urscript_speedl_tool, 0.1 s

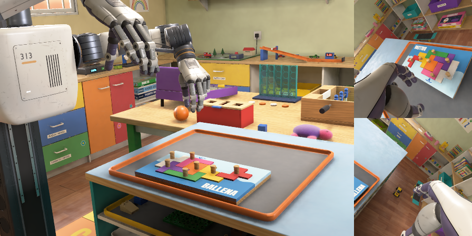R -96 92 737, 0 100 0, 80 0 -60, 96, tips 15 -12 123, 21 106 124, 4 106 125, -13 107 122, -28 104 102. L 28 268 1117, 0 100 0, -37 0 93, 47, tips 15 -16 124, 24 -78 125, 6 -78 125, -10 -41 66, -21 -39 59. Camera 431, -2 26 96, 100 6 0

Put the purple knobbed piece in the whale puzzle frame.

halt
